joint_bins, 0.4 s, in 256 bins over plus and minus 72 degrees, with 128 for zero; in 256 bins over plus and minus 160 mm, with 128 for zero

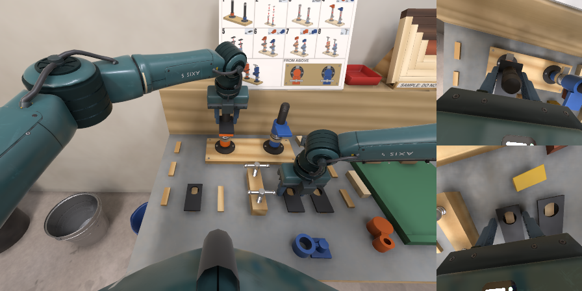R joints 99 50 -123 118 -104 62 71, 405 -216 20, 12 0 -99, 0 -100 0, 55. L joints 95 1 -98 58 -94 78 58, 593 -26 146, 26 0 -97, -1 -100 0, 45. Torso joints 362. Base. Head 0 44. Camera 111 0 494, 72 0 -69, 0 -100 0

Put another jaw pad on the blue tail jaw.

128 128 128 128 128 128 128 85 128 128 128 128 128 128 128 144 128 128 128 128 128 128
